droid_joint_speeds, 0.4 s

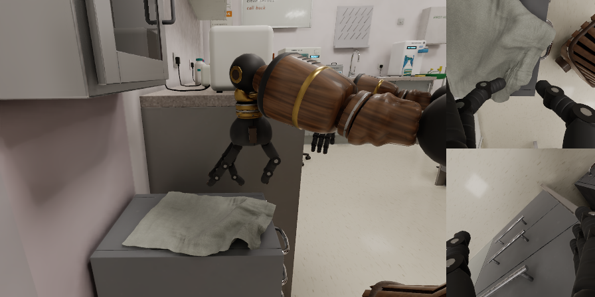R joints 3 0 99 0 -102 -90, 458 -237 698, 0 0 -100, 0 100 0, 126, tips 0 -75 145, 23 74 147, 0 74 147, -23 74 147. L joints 1 18 106 22 -108 47, 437 313 745, -3 -6 -100, -76 -65 6, 37, tips 0 28 145, 23 -96 135, 0 -27 147, -23 -96 135. Torso joints 738. Camera 140 748 977, 64 -71 -29, -75 -66 -1

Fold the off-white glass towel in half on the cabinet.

[0.00, 0.00, 0.00, 0.00, 0.00, 0.00, 0.00, 0.000, 0.000, 0.000, 0.000, 0.000, 0.000, 0.000, 0.000, 0.000, 0.000, 0.000, 0.000, -0.22, 0.21, -0.02, 0.06, 0.33, 0.03, 0.67, 0.000, 0.000, 0.000, 0.000, -0.002, -0.002, 0.000, 0.000, 0.000, 0.000, -0.002, -0.002, 0.000]
